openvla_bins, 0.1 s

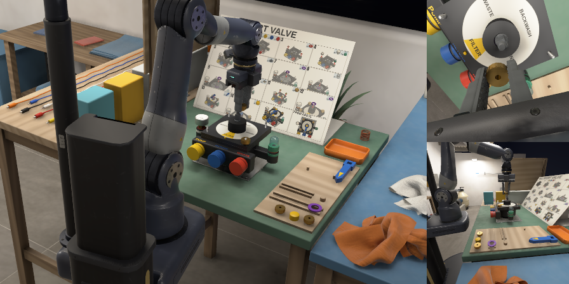R 85 -108 1615, -4 88 47, 65 -34 68, 25. Base. Camera 870, 4 -88 -48

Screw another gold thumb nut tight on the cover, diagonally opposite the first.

125 120 137 129 97 112 45 128 128 128
